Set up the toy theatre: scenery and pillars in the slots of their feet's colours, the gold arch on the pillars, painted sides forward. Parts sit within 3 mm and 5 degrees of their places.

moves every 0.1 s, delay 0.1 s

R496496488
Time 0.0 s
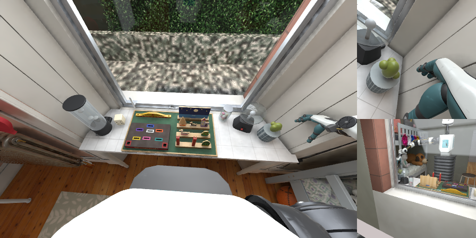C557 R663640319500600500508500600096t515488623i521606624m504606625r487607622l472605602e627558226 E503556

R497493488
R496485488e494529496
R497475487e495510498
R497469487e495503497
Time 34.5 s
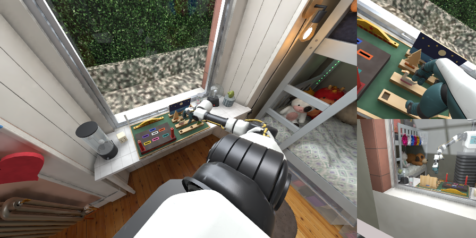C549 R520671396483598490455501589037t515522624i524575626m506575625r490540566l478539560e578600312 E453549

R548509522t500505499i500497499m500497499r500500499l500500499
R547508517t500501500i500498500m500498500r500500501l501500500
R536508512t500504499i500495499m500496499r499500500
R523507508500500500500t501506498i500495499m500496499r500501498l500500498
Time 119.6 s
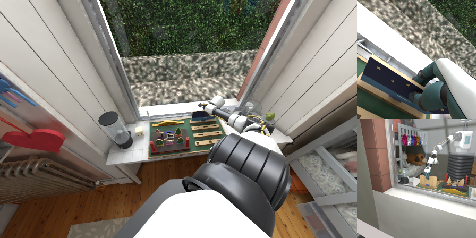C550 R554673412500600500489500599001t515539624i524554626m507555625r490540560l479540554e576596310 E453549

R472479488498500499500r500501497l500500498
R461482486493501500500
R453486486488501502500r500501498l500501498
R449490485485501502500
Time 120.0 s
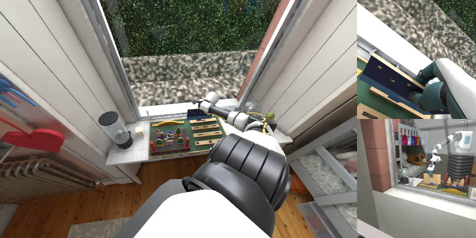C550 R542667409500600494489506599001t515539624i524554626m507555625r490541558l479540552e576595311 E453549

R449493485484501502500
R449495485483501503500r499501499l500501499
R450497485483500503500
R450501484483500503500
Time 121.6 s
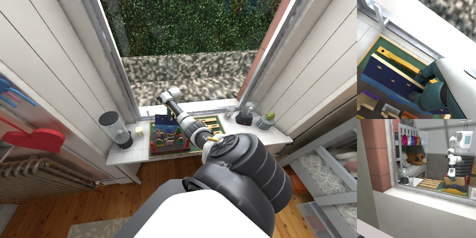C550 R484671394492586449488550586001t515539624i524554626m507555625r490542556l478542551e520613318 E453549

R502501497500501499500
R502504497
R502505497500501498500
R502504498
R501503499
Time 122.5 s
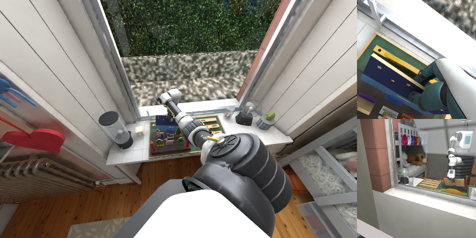C550 R485674395493586449490550586001t515539624i524554626m507555625r490542556l478542551e518611319 E453549

R503497495505501500500
R504497491507501500500
R504496491507500501500
R504496491507500501500
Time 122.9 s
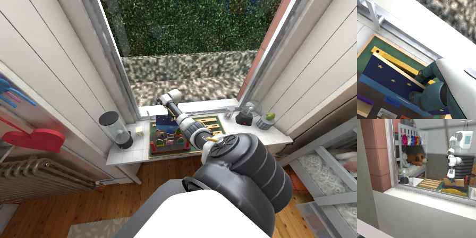C550 R486674395493588453491546588001t515539624i524554626m507555625r490542556l478542551e521614317 E453549

R503496492506500501500
R502497491506500501500
R502497492506501501500
R502498491506501500500
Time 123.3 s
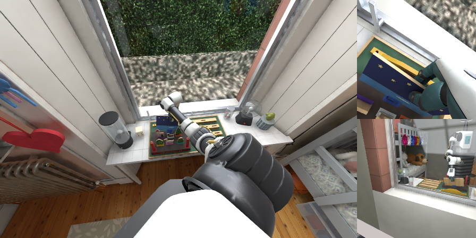C550 R486673392492592462490537592001t515539624i524554626m507555625r490542556l478542551e529619311 E453549

R502498491506500500500
R500499490506499499500
R499500490507499499500
R499500490507500499500
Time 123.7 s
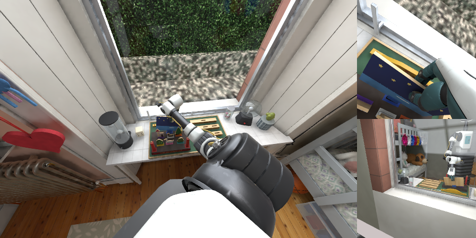C550 R487672391492595469490530595001t515539624i524554626m507555625r490542556l478542551e532622307 E453549

R499500490506500499500
R499500490506500498500
R499500490506500498500
R499500491506500499500
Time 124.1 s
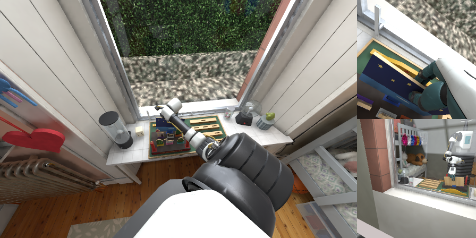C550 R486672388493597478491521597001t515539624i524554626m507555625r490542556l478542551e534625302 E453549

R498501491506499499500
R497502491506499498500
R497502491506500498500
R498502491505500498500
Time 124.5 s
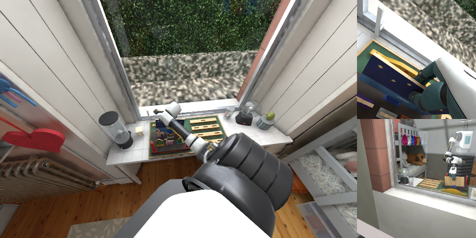C550 R486672386495599487491513599001t515539624i524554626m507555625r490542556l478542551e535627297 E453549

R498502491505499498500
R497502492505499498500
R497503492505500498500
R497503493504500498500
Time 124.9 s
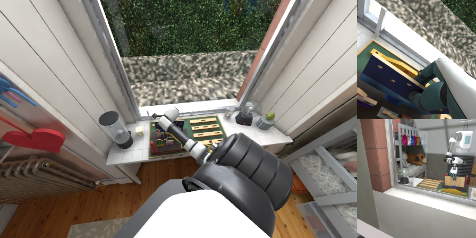C550 R485673383498600494491506599001t515539624i524554626m507555625r490542556l478542551e534630293 E453549

R497504494504500498500
R496504494503500498500
R497504494503500498500
Rt502518493i498490497m499492497r500501500
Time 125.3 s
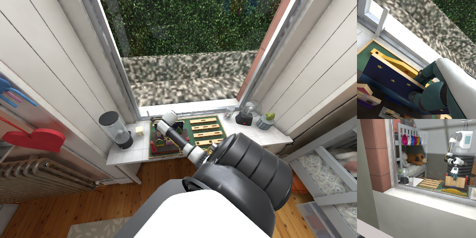C550 R484674382501600499491501600001t515539624i524554626m507555625r490542556l478542551e532631289 E453549

hold
hold
hold
Rt501512496i499494498m499495498
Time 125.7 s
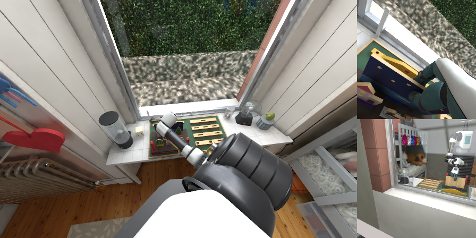C550 R483675381502600501491499600001t515539624i524554626m507555625r490543556l478542551e531632288 E453549

Rt500503499i500499499m500499499
Rt500498500i500502500m500502500
Rt500497500i500504500m500504500
Rt500494500i500508500m500506500r500499501l500500501
Rt500487500i499515500m500512500r500497503l500499503
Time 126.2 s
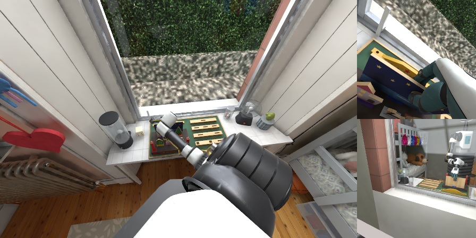C550 R484675381502600500491500600007t515536624i524557626m507558625r490543556l478542551e531632288 E453549

R499500498t500490500i499511499r500498506l501497504
Rt500494500i499505499m500506500l501499504
Rt500499500
Ri500499500r500500503l500500502
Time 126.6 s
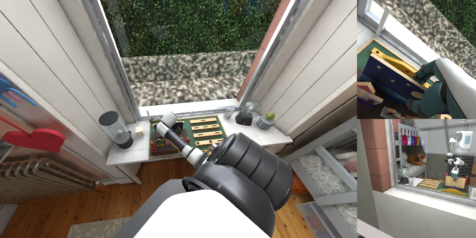C550 R484675381502600500491500600028t515525624i523569625m507568625r490540562l478540555e531632288 E453549

R499497498r500500503l500500502
R500488497r500500504
R499477499r500500504l501500502
R499464503r500500502
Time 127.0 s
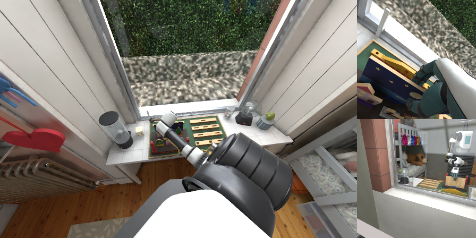C550 R484672381502600500491500600028t515525624i523568625m507568625r490540565l478540557e531632288 E453549

R496464512500499501500
R493482528r500500499l500500501
R491508541
R491527545500499500500
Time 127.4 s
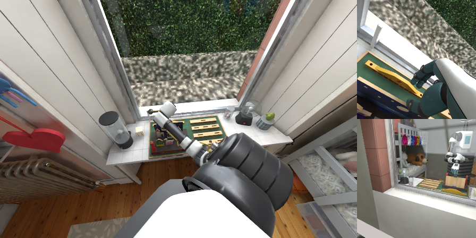C550 R482662389501600500490500600028t515525624i523568625m507568625r490540566l479539559e530629295 E453549

R494538538500498501500
R499545528
R502545517
R503537507
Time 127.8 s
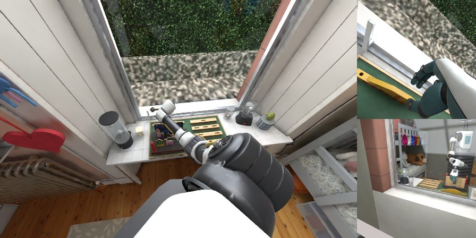C550 R480677404500600499489501599028t515525624i523568625m507568625r490540566l478539559e521623304 E453549

R502526501
R501513498
hold
hold
